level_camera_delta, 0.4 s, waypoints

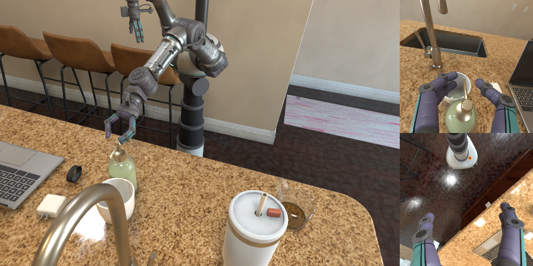R -210 357 1000, 0 100 0, 49 0 -87, 83, tips 0 -50 96, 8 49 97, -8 49 97. L -178 435 521, -28 41 -87, -96 -8 28, 23, tips 0 17 95, 8 -17 96, -8 -18 97. Camera 1568, 4 62 78, 100 -6 0

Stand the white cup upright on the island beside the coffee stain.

R500500500 L528509451521491516499t500500500i500500500m500500499
